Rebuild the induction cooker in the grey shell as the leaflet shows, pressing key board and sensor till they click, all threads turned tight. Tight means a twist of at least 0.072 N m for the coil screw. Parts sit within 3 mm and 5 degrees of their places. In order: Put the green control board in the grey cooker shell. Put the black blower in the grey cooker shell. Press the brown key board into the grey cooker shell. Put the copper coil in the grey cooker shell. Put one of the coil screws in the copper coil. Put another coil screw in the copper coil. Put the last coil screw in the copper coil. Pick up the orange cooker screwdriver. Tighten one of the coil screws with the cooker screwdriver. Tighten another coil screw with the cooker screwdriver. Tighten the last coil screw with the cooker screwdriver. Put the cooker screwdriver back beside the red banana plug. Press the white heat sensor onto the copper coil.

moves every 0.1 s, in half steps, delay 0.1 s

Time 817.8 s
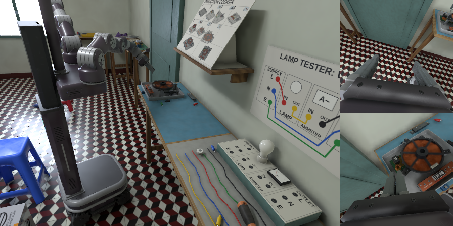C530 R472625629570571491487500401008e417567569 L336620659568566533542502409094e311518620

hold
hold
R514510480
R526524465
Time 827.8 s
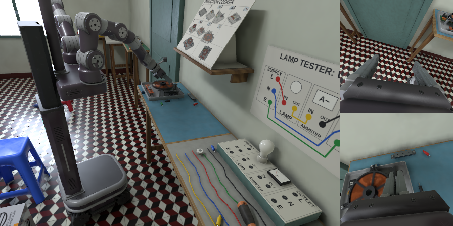C530 R502625576572567519527497404008e429541527 L336620659568566533542502409094e311518620

R399496497500476506500e458458477 Le499500498
R408504503500476506500e466468482
R420508507501476508500e474478486 Le499498503
R453506504500484506500e486490490
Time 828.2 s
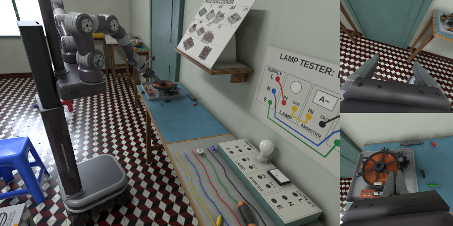C530 R481624577565569531544499410008e420532521 L335620659568565533542502409094e311518620

Re497496499 Le502502499
hold
hold
hold
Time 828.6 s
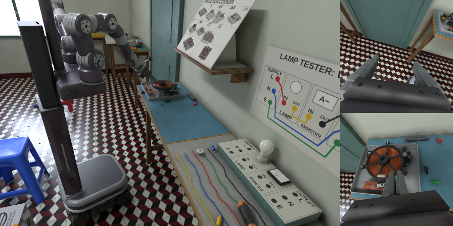C530 R477625577562570534548500412008e418530520 L335620659568566533542502409094e311518620

hold
R523514494e515510507
R545530489e531520515
R549534489e533522516
R541532490e530524513 Le498502501
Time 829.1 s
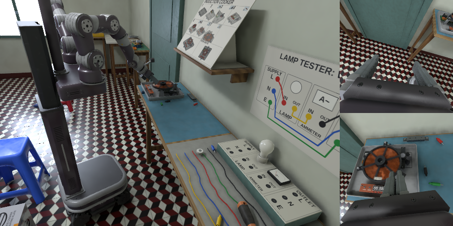C530 R482628576562570534548500412008e421533522 L335620659568566533542502409094e311518619

R523526494500500500500
R507520495
R501516497
R501516497e508510510
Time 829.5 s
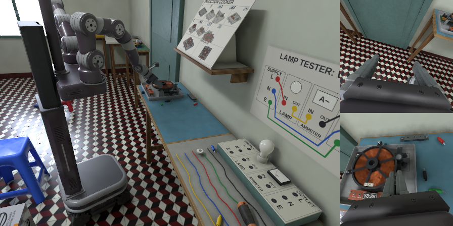C530 R487634575562571534548500412008e426537524 L336620659568566533542502409094e311518619

R501516497e508508512
R499514498e507508508
R499508498e504506505
Re503502503
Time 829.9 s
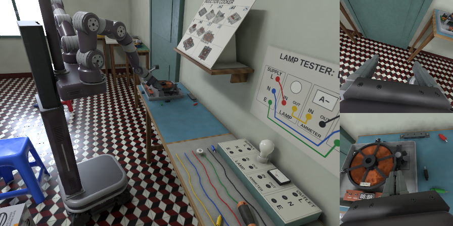C530 R487638575562571534548500412008e427539526 L336620659568566533542502409094e311518620

hold
hold
hold
R499502498501500502512
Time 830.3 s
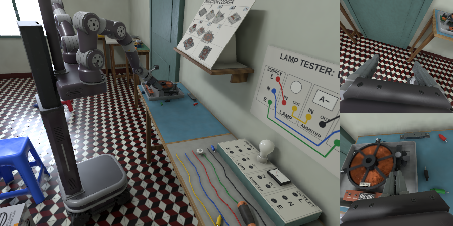C530 R487638575562570534548500412008e427539526 L335620659568566533542502409094e311518620

hold
hold
hold
R499494498
R488478491e496474499 Le502500499
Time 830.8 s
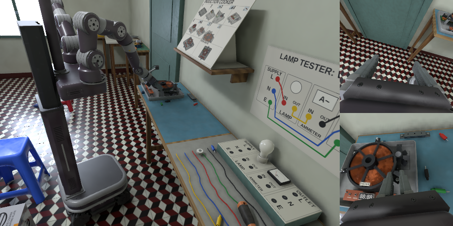C530 R487638575562571534548501412020e428539526 L335620659568566533542502409094e311518620

R478460485500500500526e487456494 Le504502499
R473454482
R475456483
R485472488
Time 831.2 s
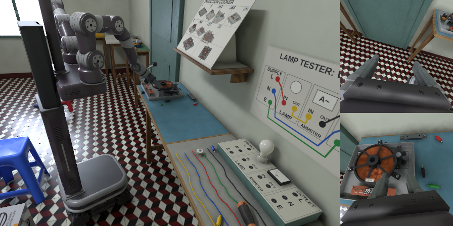C530 R483631573562571535548500412046e425531524 L336620659568566533542502409094e311518619

hold
hold
hold
R499500498
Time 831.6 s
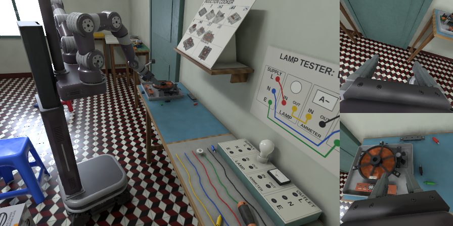C530 R481628572562571534548500412046e423528522 L335620659568566533542502409094e311518619

hold
B501497498
B503490493
B506479487
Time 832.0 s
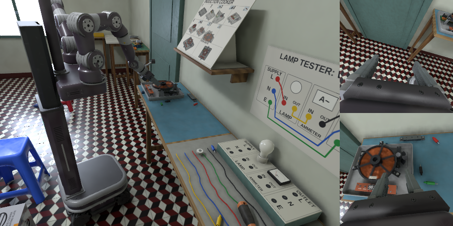C530 R481628571562571534548500412046e423528522 L336620659568565533542502409094e312518619

B510467480
B512457474
B514449469
B516444465
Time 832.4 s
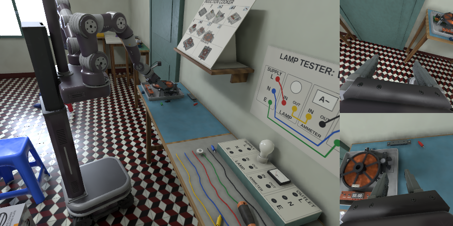C530 R495628555564571530543500410046e434528509 L355620652570565529536502407094e328517613

B516440462
B516439461
B517439462
B516442464
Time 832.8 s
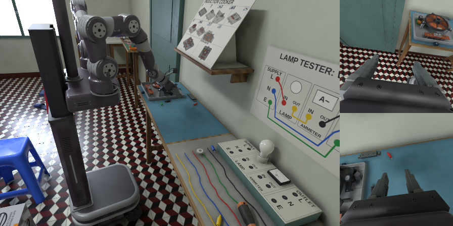C530 R518628522567571523532500405046e452528483 L390620634573566520525502403094e359518599

B514447467
B513454471
B511463477
B508473483
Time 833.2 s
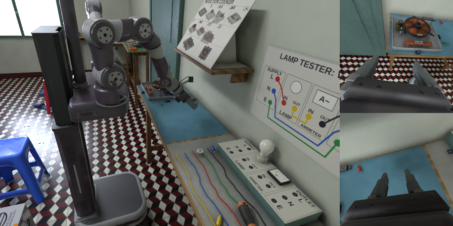C530 R536628490569571516522501403046e466528458 L421620614574566513515502401094e386518583

B504484490
hold
hold
hold
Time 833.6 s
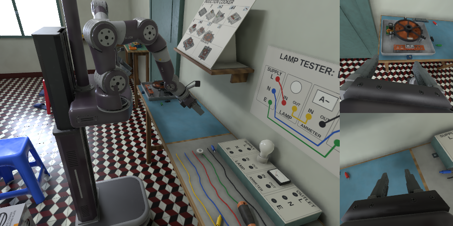C530 R542628478569571514519501402046e470528449 L430619606575566511512502401094e394518576

hold
hold
hold
hold
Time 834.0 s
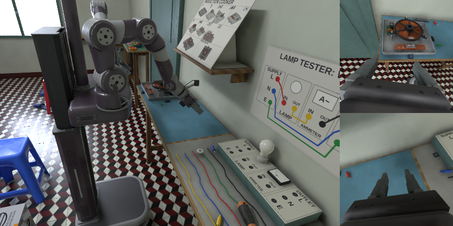C530 R541628479569571514519500402046e470528450 L429620607575566510512502401094e394518577

hold
R506502464500512500500
R515504427501524502500
R517506409503530503500
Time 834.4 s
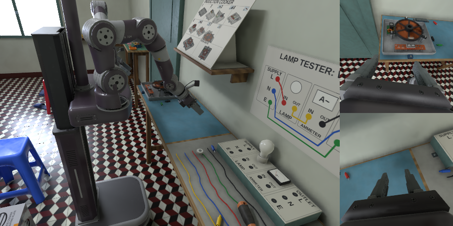C530 R541628476570571511515500401046e471528449 L429620607575566510512502401094e394518577

R518506400503534501500
R519506398501536502500
R519506398501536502500
R519506398501534502500
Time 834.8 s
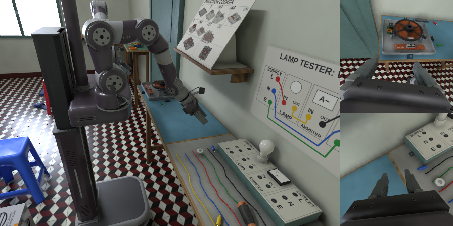C530 R545630455569572496491502400046e473528444 L429620607575566510512502401094e394518577

R517506397501536502500
R517506397501536502500
R517506399501536502500
R515506397501536502500
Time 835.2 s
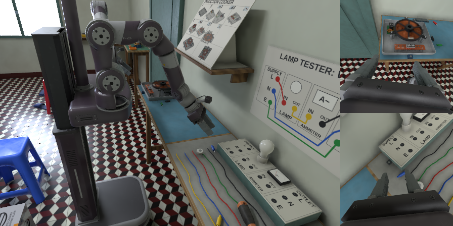C530 R549631433565573479466503406046e478529438 L429620607575566510512502401094e394518577

R515506399501536502500
R515506399501536502500
R515506397501536502500
R517506397501536502500
